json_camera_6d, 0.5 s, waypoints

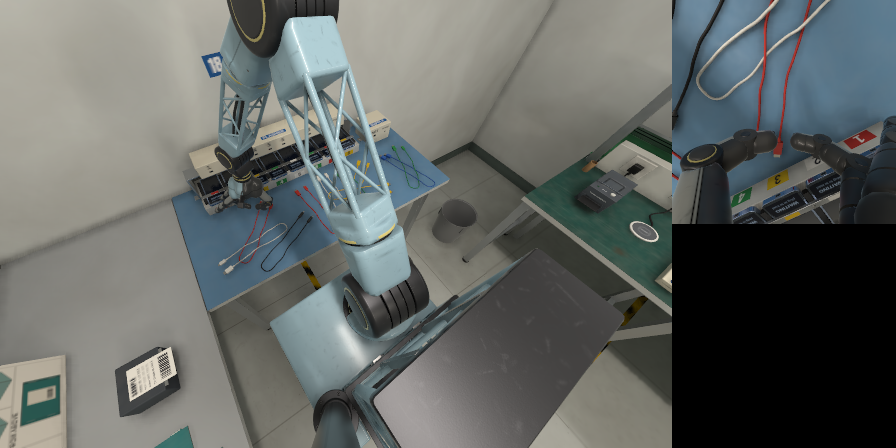R -324 -64 947, -9 53 84, -100 -6 -7, 15, tips 0 -20 158, 30 125 157, 0 18 160, -30 123 158. Base. Camera 1631, 0 -53 -85
{"arm": {"position": [-0.324, -0.064, 0.947], "rotation": [-0.013, 0.846, -0.532, -0.996, -0.057, -0.067], "gripper": 0.015, "thumb": [0.000, -0.020, 0.158], "index": [0.030, 0.125, 0.157], "middle": [0.000, 0.018, 0.160], "ring": [-0.030, 0.123, 0.158]}, "base": [0.000, 0.000, 0.000]}

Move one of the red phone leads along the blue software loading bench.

{"arm": {"position": [-0.330, -0.016, 0.978], "rotation": [-0.063, 0.848, -0.527, -0.994, -0.098, -0.039], "gripper": 0.015, "thumb": [0.000, -0.020, 0.158], "index": [0.030, 0.125, 0.157], "middle": [0.000, 0.018, 0.160], "ring": [-0.030, 0.125, 0.156]}, "base": [0.000, 0.000, 0.000]}
